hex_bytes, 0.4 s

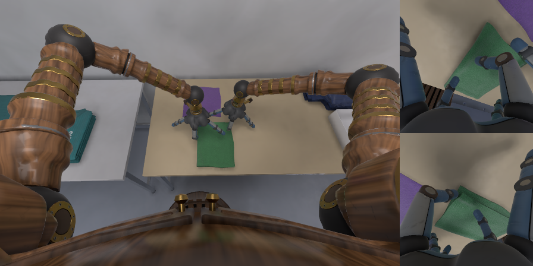R 183 851 521, -6 100 -3, -23 -4 -97, 61, tips 0 -40 179, 144 0 160, 0 40 179, -146 0 158. L -10 814 444, 4 100 -6, 22 5 97, 61, tips 0 41 179, 146 0 158, 0 -40 179, -145 0 159. Base. Camera 1708, 0 89 46, 100 0 0

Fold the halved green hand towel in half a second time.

7FF7FF801800800800B0C800800800800800800800800800800800800827B2591A7FC801814AFB800800800800800800800800800800800800800800800
